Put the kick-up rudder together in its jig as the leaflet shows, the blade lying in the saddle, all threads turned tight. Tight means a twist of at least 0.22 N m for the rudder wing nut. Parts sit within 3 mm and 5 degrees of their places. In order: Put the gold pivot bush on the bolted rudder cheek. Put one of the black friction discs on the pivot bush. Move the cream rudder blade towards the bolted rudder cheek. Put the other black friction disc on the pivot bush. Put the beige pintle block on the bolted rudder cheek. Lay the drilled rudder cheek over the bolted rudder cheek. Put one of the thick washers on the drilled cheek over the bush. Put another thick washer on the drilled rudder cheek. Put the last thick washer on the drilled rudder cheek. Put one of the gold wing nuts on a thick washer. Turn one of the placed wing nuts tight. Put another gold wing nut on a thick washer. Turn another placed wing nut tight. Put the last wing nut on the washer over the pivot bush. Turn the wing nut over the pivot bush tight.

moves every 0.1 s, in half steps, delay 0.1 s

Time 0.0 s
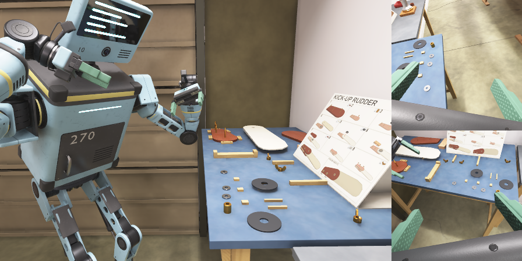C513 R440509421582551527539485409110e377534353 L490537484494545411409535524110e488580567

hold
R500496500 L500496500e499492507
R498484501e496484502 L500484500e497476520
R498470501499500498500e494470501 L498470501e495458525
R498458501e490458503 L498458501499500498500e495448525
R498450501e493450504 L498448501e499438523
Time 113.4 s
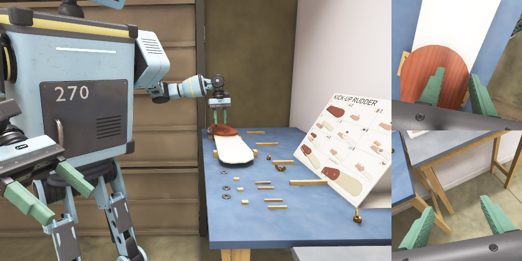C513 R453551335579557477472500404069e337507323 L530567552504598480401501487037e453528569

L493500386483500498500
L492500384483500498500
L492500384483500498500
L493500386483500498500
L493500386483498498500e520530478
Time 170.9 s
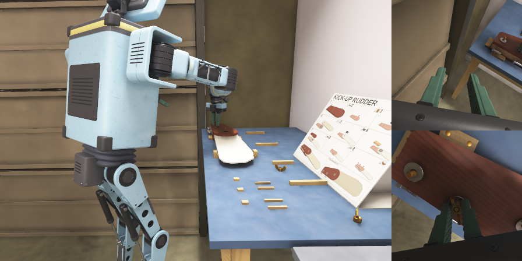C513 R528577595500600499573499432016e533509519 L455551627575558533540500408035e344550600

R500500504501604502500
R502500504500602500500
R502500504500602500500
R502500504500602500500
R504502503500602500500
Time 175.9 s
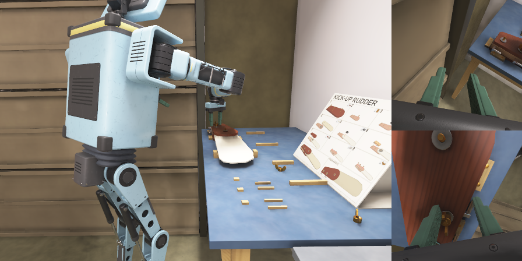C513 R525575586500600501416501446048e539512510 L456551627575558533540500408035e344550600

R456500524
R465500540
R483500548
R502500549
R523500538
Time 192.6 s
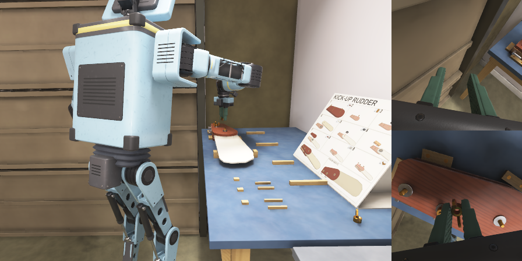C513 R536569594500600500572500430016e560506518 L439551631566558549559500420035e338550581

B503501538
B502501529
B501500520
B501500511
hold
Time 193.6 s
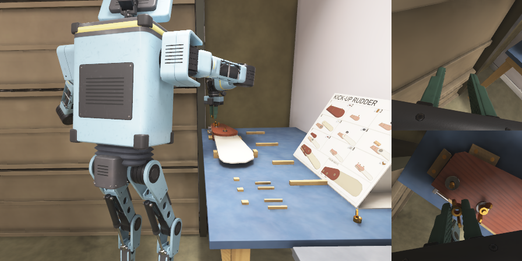C513 R525569608500600500580500440016e557506538 L424551632559558556569500427035e329550569

R519522531
R513522520
R507514508
hold
hold
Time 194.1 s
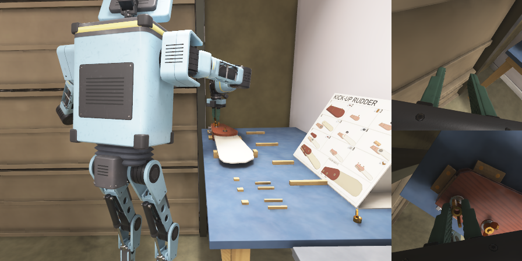C513 R529573614500600500580500440016e553508541 L424551632559558556569500427035e329550569

hold
R500504500
R502506499
R499508498
R497508499
R497510499
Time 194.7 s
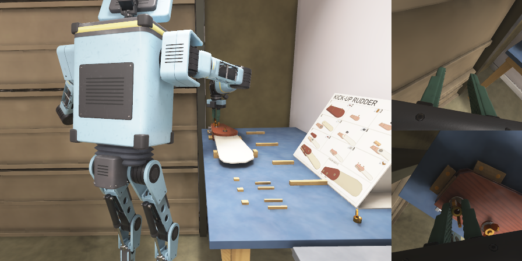C513 R529574614500600500580500440016e553508541 L424551632559558556569500427035e329550569

R502510499
R502506499
hold
hold
R500506500
R500510500500506500500
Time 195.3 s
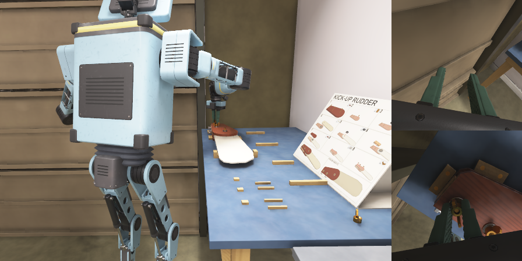C513 R529576614500600500580500440016e553509541 L424551632559558556569500427035e329550569

R502508499500538500500
R504504498500570500500
R504504498500586500500
R504506498498590501500
R504506498498590501500
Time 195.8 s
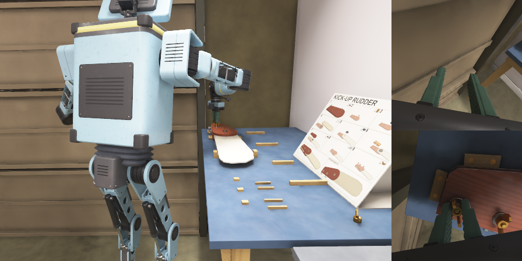C513 R529577614500600500546501411016e553511541 L424551632559558556569500427035e329550569

R503506496498590501500
R503506496498590501500
R501506497498590501500
R501506497497590499500
R501506497497584499500
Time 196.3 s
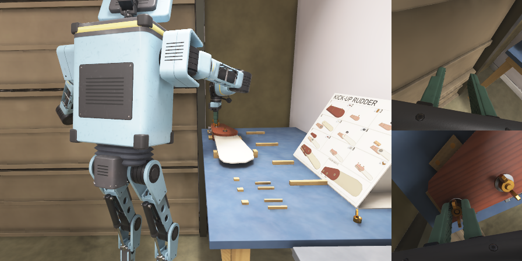C513 R529577613499600501465500406016e553513540 L424551632559558556569500427035e329550569

R501506497498552501500
R501506497500518500500
hold
hold
R502506499498500501532
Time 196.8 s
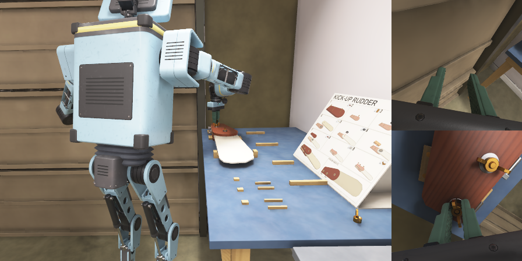C513 R529577613500600501431500428016e553514540 L424551632559558556569500427035e329550569

hold
hold
R500498500
hold
hold
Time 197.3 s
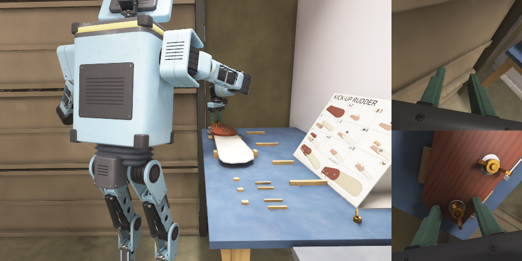C513 R529577613499600500431499428048e553514540 L424551632559558556569500427035e329550569

R498498505
R492488527
R487480548
R498484551
R516494542
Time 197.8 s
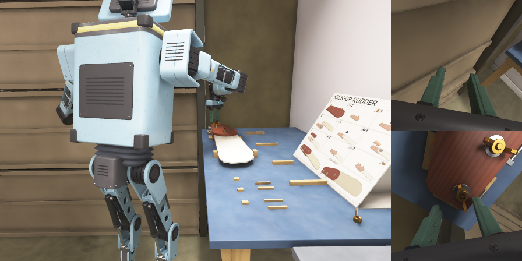C513 R527575620499600500431499428048e549513544 L424551632559558556569500427035e329550569

R535500522
R547500507
R550502487
R543502470
R526502456
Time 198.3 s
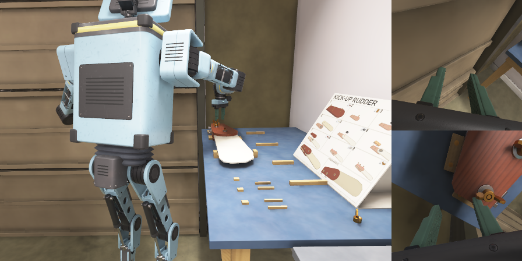C513 R537574622499600500431499428048e547511547 L424551632559558556569500427035e329550569

R506500451
R483502459
R467502472e514498483
R457502492
R453500514500500500500
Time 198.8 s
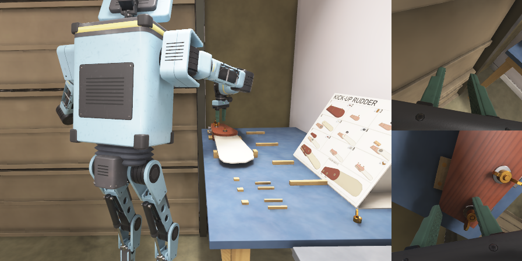C513 R535575612500600500431500428047e555512538 L424551632559558556569500427035e329550569

R459500534
R470500546
R492498548
R515500540
R534500525
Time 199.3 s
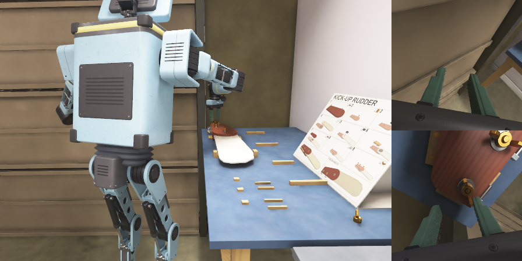C513 R528575622500600500431499428048e547512547 L424551632559558556569500427035e329550569

R546500509
R550500487
R545500469
R528502455
R507502451
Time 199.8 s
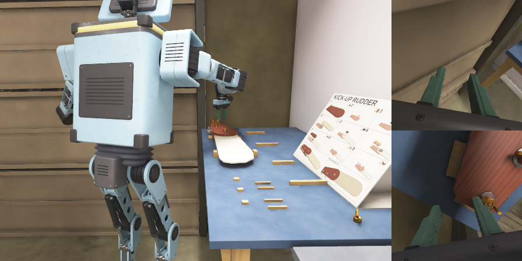C513 R539575620500600500431500428048e549511545 L424551632559558556569500427035e329550569

R484502458
R467502472
R457502492
R452500512
R458500532
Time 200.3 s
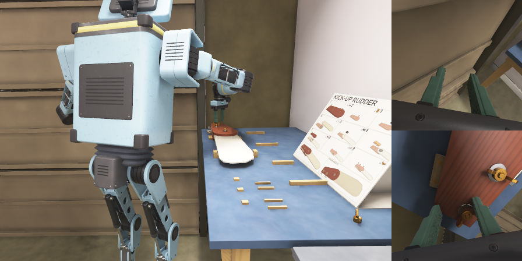C513 R533575613500600500431500428047e554512538 L424551632559558556569500427035e329550569

R472500545
R492500548
R511500542
R532500526
R546498509
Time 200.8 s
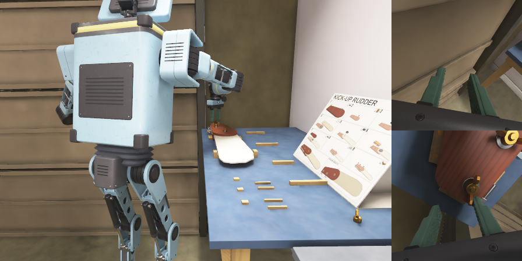C513 R529575623500600500431499428048e546512548 L424551632559558556569500427035e329550569

R551500489
R546500471
R531502456
R510502451
R485502460
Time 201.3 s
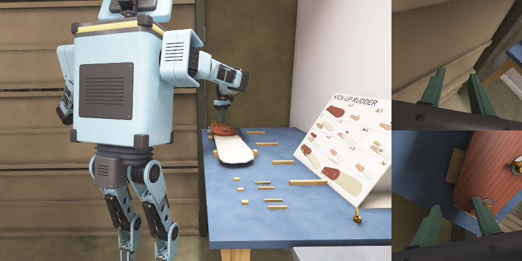C513 R539575617500600500431500428047e551512542 L424551632559558556569500427035e329550569

R469500471
R457500492
R451500511
R457500530
R470500537
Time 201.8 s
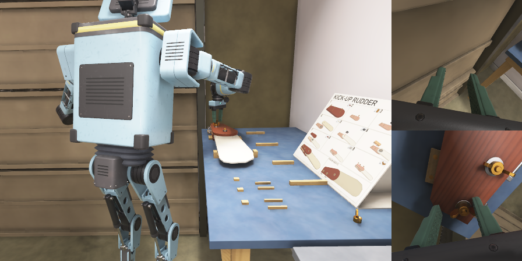C513 R530575614500600500431500428048e553513540 L424551632559558556569500427035e329550569

R488500507
R504500470
R511500469
hold
R500500500
